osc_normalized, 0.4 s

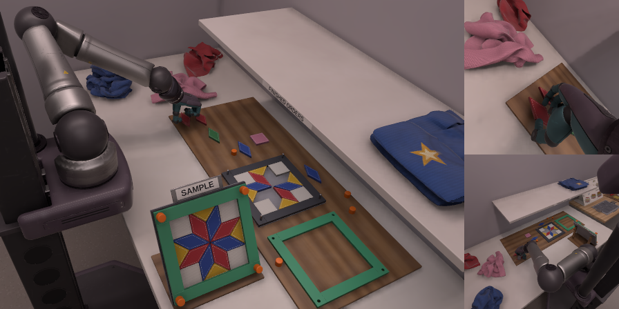R 429 285 23, 0 0 -100, 94 34 0, 17, tips 17 23 107, 18 68 108, 6 44 70, -10 40 62, -21 39 56. Base. Camera -6 -810 851, 38 67 -64, 89 -45 7

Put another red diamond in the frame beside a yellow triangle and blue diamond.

[0.062, -0.405, 0.121, 0.008, 0.009, -0.274, 0.94, 0.000, 0.000, 0.000, 0.000, 0.000, 0.000, 0.000, 0.000, -0.026, 0.000, -0.001, -0.016, -0.002, 0.007, -0.014, 0.000, 0.000, 0.000]
